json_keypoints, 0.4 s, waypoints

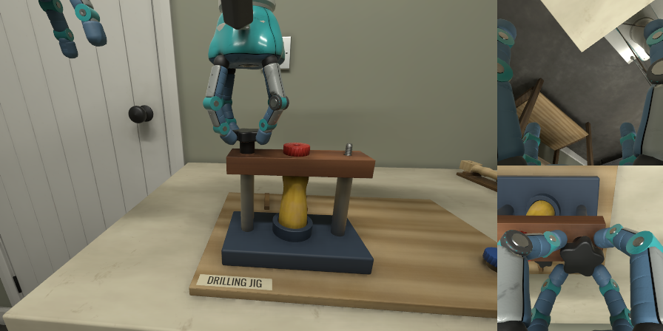R 446 -18 173, 0 -1 -100, 79 61 -1, 36, tips 0 -25 123, 25 0 123, 0 25 123, -25 0 124. L 407 196 270, 0 0 -100, 0 -100 0, 126, tips 0 73 123, 73 0 123, 0 -73 123, -73 0 123. Base. Camera 170 -5 215, 95 -5 -30, -5 -100 0
{"right": {"points": [446.8, -17.5, 292.8, 424.1, -35.5, 173.0, 468.9, -1.2, 172.6], "thumb": [0.0, -24.8, 122.9], "index": [25.5, 0.0, 122.8], "middle": [0.0, 25.0, 123.3], "ring": [-25.1, 0.0, 123.6]}, "left": {"points": [407.5, 195.7, 390.4, 407.3, 122.7, 270.3, 407.3, 268.8, 270.4], "thumb": [0.0, 72.7, 123.1], "index": [72.8, 0.0, 123.1], "middle": [0.0, -72.8, 123.1], "ring": [-72.8, 0.0, 123.1]}, "base": [0.0, 0.0, 0.000]}

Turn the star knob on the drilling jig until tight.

{"right": {"points": [446.6, -16.8, 292.7, 423.7, -31.3, 172.9, 468.4, -4.0, 172.5], "thumb": [0.0, -21.4, 121.7], "index": [17.2, 0.0, 121.5], "middle": [0.0, 19.3, 121.1], "ring": [-20.0, 0.0, 121.1]}, "left": {"points": [407.3, 196.0, 390.6, 407.3, 123.0, 270.6, 407.2, 269.1, 270.6]}, "base": [-0.3, 0.0, 0.000]}
